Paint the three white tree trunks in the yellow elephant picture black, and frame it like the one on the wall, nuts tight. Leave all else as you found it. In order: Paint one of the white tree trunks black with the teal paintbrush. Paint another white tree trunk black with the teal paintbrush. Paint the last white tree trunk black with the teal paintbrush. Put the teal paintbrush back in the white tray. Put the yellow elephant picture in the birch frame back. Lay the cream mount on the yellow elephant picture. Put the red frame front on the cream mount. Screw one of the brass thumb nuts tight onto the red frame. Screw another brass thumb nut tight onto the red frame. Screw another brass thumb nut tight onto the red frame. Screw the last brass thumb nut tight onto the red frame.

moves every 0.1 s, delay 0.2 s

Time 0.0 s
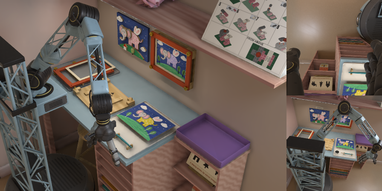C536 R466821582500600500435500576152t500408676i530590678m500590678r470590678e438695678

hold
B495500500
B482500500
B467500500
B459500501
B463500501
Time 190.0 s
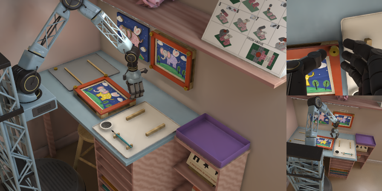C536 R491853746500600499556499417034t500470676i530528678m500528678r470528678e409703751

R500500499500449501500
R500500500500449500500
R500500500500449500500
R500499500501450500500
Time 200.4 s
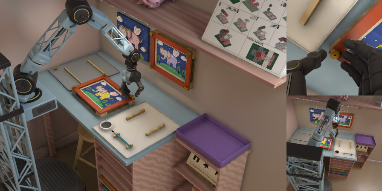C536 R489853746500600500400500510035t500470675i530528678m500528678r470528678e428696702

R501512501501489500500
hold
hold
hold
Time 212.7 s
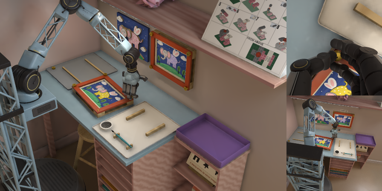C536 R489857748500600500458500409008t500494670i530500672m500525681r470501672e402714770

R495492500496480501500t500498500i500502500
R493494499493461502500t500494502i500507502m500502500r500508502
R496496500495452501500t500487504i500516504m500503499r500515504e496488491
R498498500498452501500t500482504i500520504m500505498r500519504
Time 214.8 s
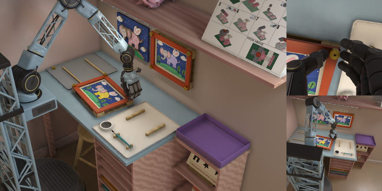C536 R486857748505600495571494430025t500475676i530521678m500524679r470520678e405703756

R501505499499504499500t500505500i500496500r500495500
R501505499499505499500t500505500i500496500m500499500r500495500
R501505499499506500500t500505500i500496500r500495500
R501505499499508500500t500505500i500496500r500495500
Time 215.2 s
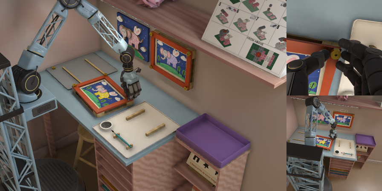C536 R486857747504600495570494429024t500478676i530517678m500526678r470514678e405703756

R501505499499512499500t500505500i500496500r500495500
R501504499499516499500t500499500i500496500
R501504500499519499500i500495500
R501504500499521500500t500501500i500501500
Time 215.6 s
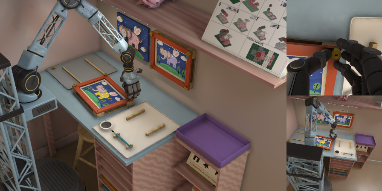C536 R486857747504600495561494421021t500482676i530512678m500527679r470508678e404704758

R501504500499521500500t500511497i500496498m500492498r500495498
R501504500499520499500t500521491i500491495m500486495r500490495
R501504500499513499500t500527487i500487494m500481494r500486493
Rt500524487m500480493r500490495
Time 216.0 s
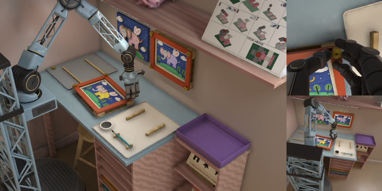C536 R486857747502600494537493407021t500483675i530509677m500527679r470506678e403708762

Rt500522489m500477493
R501502498t500520490m500474492
R501502497500503500500
R502502494500508500500e502506505
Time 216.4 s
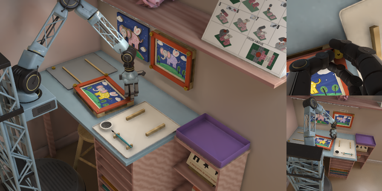C536 R486858748502600493528492404018t500489673i530497672m500531679r470493671e402709765

R503502491500514500500e503509507
R503502492500522500500
R502502495500528500500
R501502497500530500500
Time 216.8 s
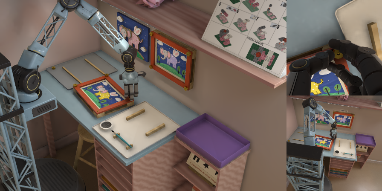C536 R486858746501600492518492402018t500489673i530496672m500530679r470492671e402711767

R501502498500529500500
R500502498500519500500
R500502499500508500500
hold
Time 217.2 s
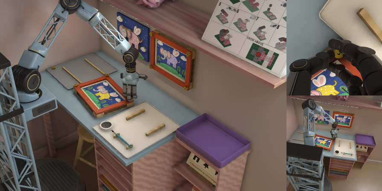C536 R487858745499600493478492403018t500490673i530496672m500531679r470492671e402715771

Rt500518491m500472491
Rt500513494m500479494
R500501500t500504498m500492498
R500500500t500499500m500500501
R499498500i500501500m500500501r500501500
R499497500t500499500i500502500m500500499r500502500
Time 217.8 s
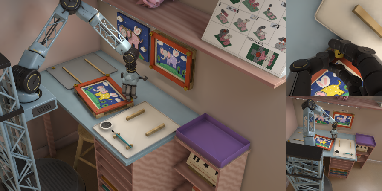C536 R487858745498600492472492404019t500490673i530496672m500532679r470492671e401716772

R500495500m500500499
R500492501t500497500i500504501m500502499r500504501
R500490501t500492501i500512503m500505500r500512503
R500490500t500487501i500521504m500507499r500520504
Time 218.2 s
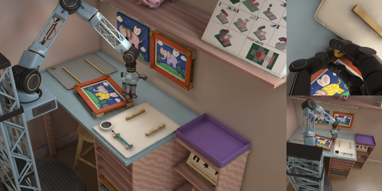C536 R487856745498600493471492405022t500488673i530498672m500533679r470494671e401715772

R500494499t500485502i500522504m500507499r500522504
Ri500518503m500504499r500522504
Rt500493501i500511502m500501500r500515503
Rm500498500r500509502
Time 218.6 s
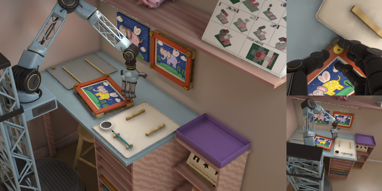C536 R487853745498600493471492405042t500475675i530519676m500540678r470515676e399713771

R498499502t500496501i500505501m500499500r500507501
R485497511500497500500t500493500i500507501m500504500r500508500
R471495521501494500500t500490500i500510500m500508500r500510500e473488505
R460496528501493500500t500488500i500511500m500510500r500511500
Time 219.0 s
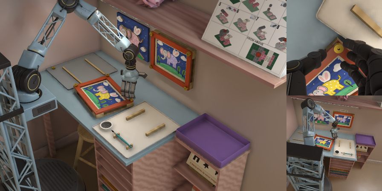C536 R486853746498600493471492404047t500470676i530528678m500540678r470528678e399713771

R456499530500492500500t500488500i500512500m500511500r500511500
R455500531500492500500t500488500i500512500m500511500r500512500
R454500531501492501500t500488500i500512500m500512500r500512500
R455500531501492501500t500488500i500511500m500512500r500512500
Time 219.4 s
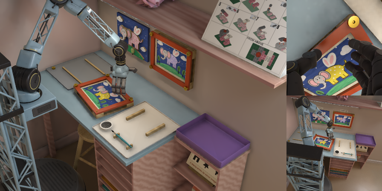C536 R468851757499600493482493402071t500457676i530541678m500552678r470541678e385707773

R456500531501492501500t500488500i500511500m500512500r500511500
R455500532500491501500t500487500i500511500m500511500r500511500e464491500
R455500532500491500500t500487500i500512500m500511500r500511500e463492500
R454500531501492500500t500487500i500512500m500511500r500512500e465492498
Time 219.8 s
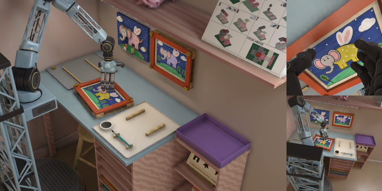C536 R449851770499600495494495400100t500443676i530555678m500567679r470555678e370701772

R454500531501492501500t500490500i500510500m500509500r500510500e468492497
R455500531501492501500m500504500e469494496
R456500531501492501500e469495496
R455500531501492501500m500498500
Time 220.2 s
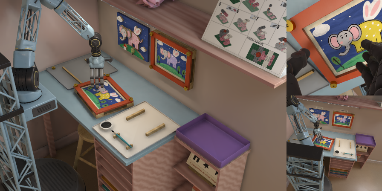C536 R429851784500600495507495400126t500430676i530569678m500580679r470569679e354698771

R455500531501492500500
R455500531501491500500m500497500
R455500531501491501500m500497500
R455500531501492501500
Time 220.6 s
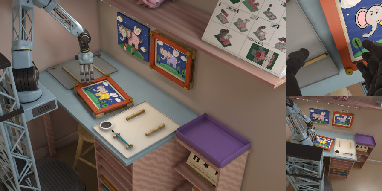C536 R409851797501600496519496402126t500428676i530570678m500578679r470570679e340696769

R455500531501492500500m500497500
R455500531501492500500
R455500531501492501500m500497500e474504499
R455500531501492501500m500497500e474505499
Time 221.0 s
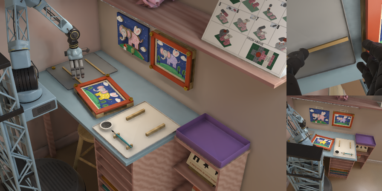C536 R389851810501600497532497405123t500428676i530570678m500574679r470570679e329696767

R454500530501491501500e476505498
R455500531501491501500
R456501530501492500500
R458510529501492500500
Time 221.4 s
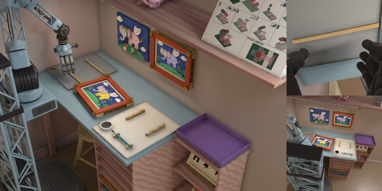C536 R369851822501600498544498410120t500428676i530570678m500572679r470570679e317698766

R462517526501492501500
R478513516501495501500
R493504505
hold
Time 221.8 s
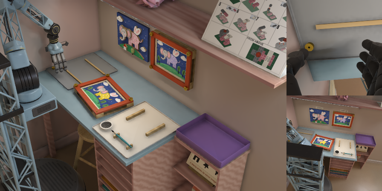C536 R352856834501600499554498416120t500428676i530570678m500571679r470570679e308703768

hold
hold
hold
R499503500t500502500i500497500m500498500r500498500
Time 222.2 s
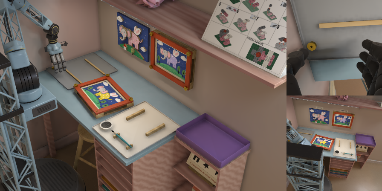C536 R352856834500600499554499416120t500428676i530570678m500571679r470570679e308704768

R498506502t500506500i500494500m500495500r500494500
R497507502t500509500i500491500m500492500r500491500
R497506502t500510500i500489500m500490500r500489500
R498506502t500508500i500495500m500490500r500491500
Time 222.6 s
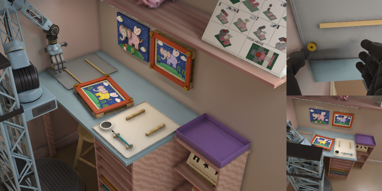C536 R351858835500600500554499416114t500431676i530566678m500568679r470567678e308704769

R498507502t500506500i500495500m500497500r500496500
R498507501t500505500i500496500m500496500r500497500
R498506501t500497500i500498500m500499500
R499507500t500508500i500493500m500492500r500492500
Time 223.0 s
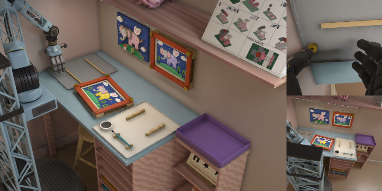C536 R350861836500600499554499416096t500440676i530558678m500559679r470557678e307706771

R500507500t500499500i500499500m500499500r500499500
R500507500t500500499
R501506499t500500499m500501500
R503503496
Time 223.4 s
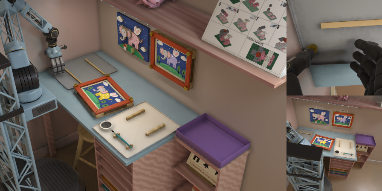C536 R349864836500600499554499416090t500442676i530554678m500555679r470553678e307708773

R505501493t500502500
R506501492
R506501491
R507501491t500502501
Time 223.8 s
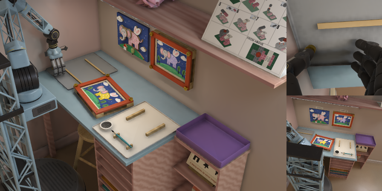C536 R351865834500600500554500416092t500441675i530555678m500556679r470555678e309708773

R507501491t500503501
R506501491
R506500492
R504497495
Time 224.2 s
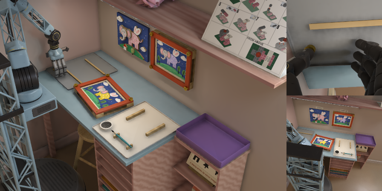C536 R354865831500600500554500416092t500441676i530555678m500556679r470555678e311706772

R501494498t500503500
Rt500500499
R500498500
hold
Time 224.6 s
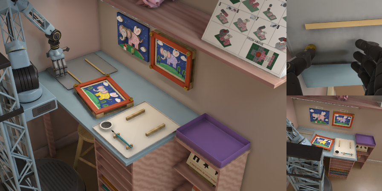C536 R355863829500600500554500416089t500444676i530555678m500556679r470555678e312705771

Rt500499500
R500499499500499500500t500502501i500498500r500499500
R500494500500493500500t500506501i500495500m500496500r500495500e499496496
R501489500500485500500t500509500i500492500m500492500r500492500
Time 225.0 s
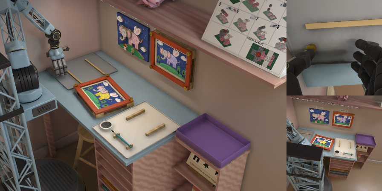C536 R355863829500600500554499416090t500443676i530555678m500556679r470555678e311705771

R500491500500473500500t500511500i500490500m500490500r500489500
R501496501500463500500t500511500i500489500m500489500r500489500
R500498501500458500500t500512500i500488500m500489500r500489500
R500498501500457500500t500512500i500488500m500488500r500489500
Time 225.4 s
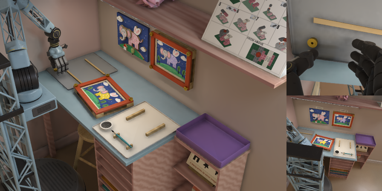C536 R355860829500600500577499436072t500452676i530546678m500548679r470546678e314702769

R500498500500457501500t500512500i500488500m500488500r500488500
R501499500500457501500t500506500i500495500m500493500r500494500
R501498501500457500500t500506500i500495500m500494500r500494500
R500498501500457500500t500503499i500498499m500498499r500498499
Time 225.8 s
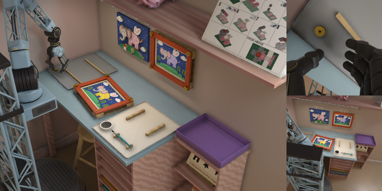C536 R355860830500600500600500496045t500465676i530532678m500534679r470532678e324698768

R500498501500457500500t500508498i500495499m500495499r500495499e519495498
R501498500500457501500t500502500i500499500m500498500r500499500
R500498500500457501500t500505499i500498500m500497500r500497500
R500499501500457500500t500498500i500500501m500499500r500501500
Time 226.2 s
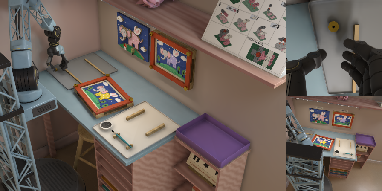C536 R355859830501600500582500558035t500471675i530528678m500529678r470528678e333695767

R500499501500457500500t500498500
R500498501500457500500r500501500
R501498500500458501500
R500498500500458501500
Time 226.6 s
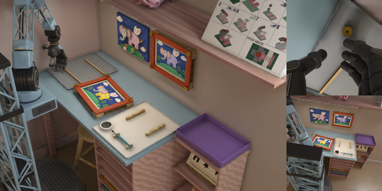C536 R354858831501600500529500596034t500471675i530528678m500528678r470528678e342694767

R500498501500457500500e518499498
R500498501500457500500
R500499501500457500500
R501499501500457500500
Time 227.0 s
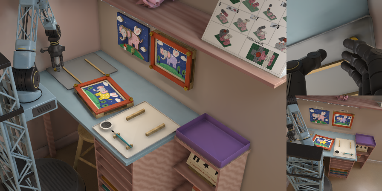C536 R354858831500600500466500594034t500470675i530528679m500528678r470528678e351693766

R498499503500457501500
R496498505500457501500
R495499508501457500500
R492499511501457500500e514506503
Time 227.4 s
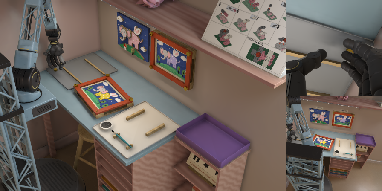C536 R354857832500600500416500554034t500470675i530528679m500528678r470528678e360694765

R489499513501457500500
R488499515501458501500
R488498516501458501500
R488499516501460500500
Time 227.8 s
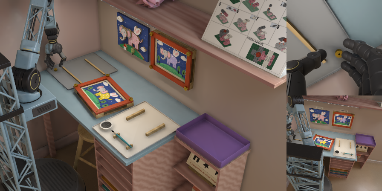C536 R350857837500600501400500491034t500470675i530528679m500528678r470528678e367696767

R492499510501475500500
R497500503
hold
R500500500500500500500
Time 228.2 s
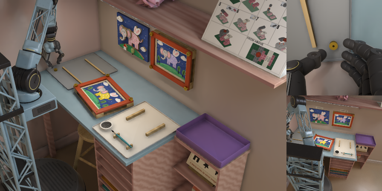C536 R345856842499600502415500448034t500470675i530528679m500528678r470528678e374700770

hold
R501501500
R501507500500499500500
R501513500500497500500
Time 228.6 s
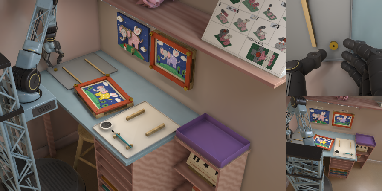C536 R345856842499600502415500447034t500470675i530528679m500528678r470528678e374700770

R501516500
R501515499
R500514500
R500513500
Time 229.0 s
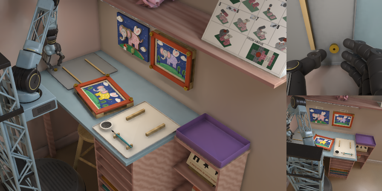C536 R346862842498600501416500445034t500470675i530528679m500528678r470528678e375703772

R500511500
R500508499
hold
hold
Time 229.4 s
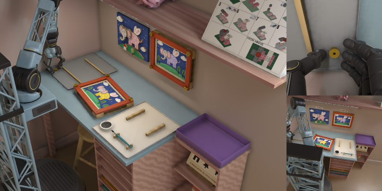C536 R346867842498600501416499445034t500470675i530528679m500528678r470528678e374706776

Ri500501500
hold
Rt500501501i500498500m500498500r500499500
Rt500504500i500495500m500495500r500495500
Rt500508500r500492500
Rt500505500i500495500m500495500r500496500
Rt500504500i500495500m500495500r500495500
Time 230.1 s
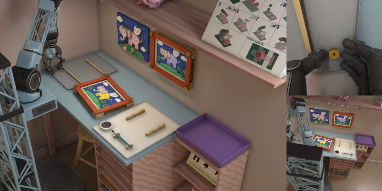C536 R346867842498600501416499445029t500472676i530525678m500525678r470526678e374707776

Rt500501500i500499500m500499500r500500501
Rt500503499m500499499r500499500
Rt500505498i500500499m500498499r500498499
Rr500498499
Rt500505499i500498500m500496499r500498499
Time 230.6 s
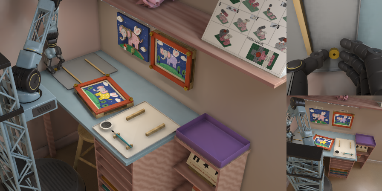C536 R346867842499600502416500445023t500476676i530521678m500522678r470521678e374707776

R500500500
hold
Rm500495499r500499500
R500499500t500504499
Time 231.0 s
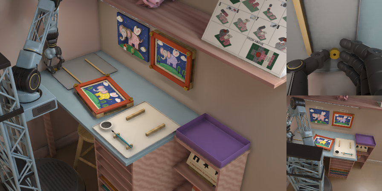C536 R346867842498600502416500445021t500478675i530520677m500522678r470519677e374707776

R500494500i500499500r500499500
R500487500
R500478500
R501472499
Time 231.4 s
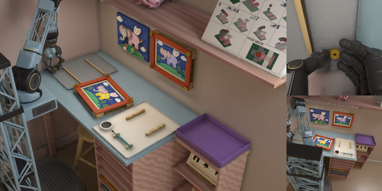C536 R346866842499600502416500445021t500478675i530519678m500523678r470518677e374706776

R505468492499501501500
R511469483498502502500
R520477471498504503500
R527488462497505503500e515482470
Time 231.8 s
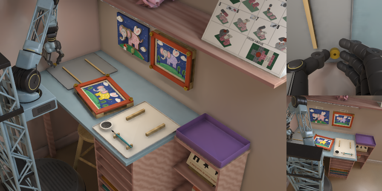C536 R347854840498600501416499446021t500478675i530519678m500523678r470518677e376700768

R530496456496505503500e516485472
R530499455496505503500e518488472
R531500455497505503500e518489472
R531499455497505503500m500493498r500499500e517489472
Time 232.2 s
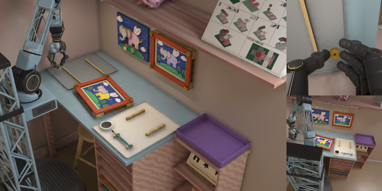C536 R359849824494600497412493452021t500478675i530519678m500523678r470518677e382692756

R531499455497505502500e515490472
R531500455497505502500e512491472
R531500454497505501500
R531499454497505500500
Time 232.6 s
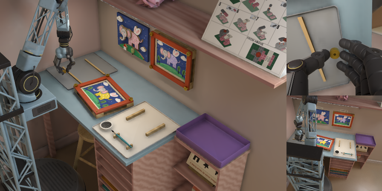C536 R373849805490599495409489459021t500478675i530519678m500523678r470517677e389687743

R530499455498505500500
R530500455498504500500
R531500454498504500500
R531500455499505499500
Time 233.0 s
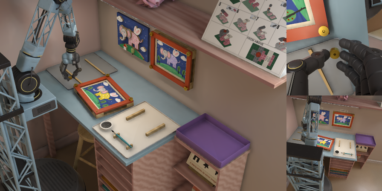C536 R386849785489599493407487467021t500478675i530519678m500522678r470517677e393683730

R530500454499505499500
R530500454499505498500
R531500455500505498500
R530500454500505498500
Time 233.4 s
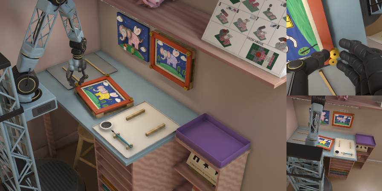C536 R400849766489599492404487473021t500478675i530519678m500522678r470517677e395679718

R531500454500505497500
R530500454500505497500
R530500455500505497500
R531500454501505496500
